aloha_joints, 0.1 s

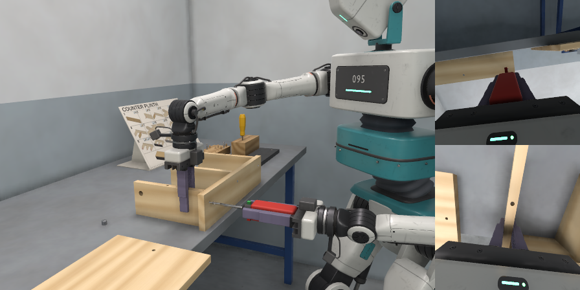R joints 85 3 -91 36 -93 85 -102, 625 -92 50, 1 0 -100, -71 -70 -1, 18. L joints 8 40 -47 108 -124 -8 -23, 493 39 68, 71 -70 1, 70 71 -1, 42. Torso joints 316. Base. Camera 844 806 420, -32 -92 -21, -94 33 -3
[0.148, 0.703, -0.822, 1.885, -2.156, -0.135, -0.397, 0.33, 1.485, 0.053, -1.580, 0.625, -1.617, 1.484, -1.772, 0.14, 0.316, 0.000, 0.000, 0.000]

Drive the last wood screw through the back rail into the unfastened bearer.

[0.156, 0.663, -0.799, 1.873, -2.157, -0.082, -0.421, 0.25, 1.486, 0.046, -1.586, 0.665, -1.613, 1.493, -1.743, 0.00, 0.316, 0.000, 0.000, 0.000]
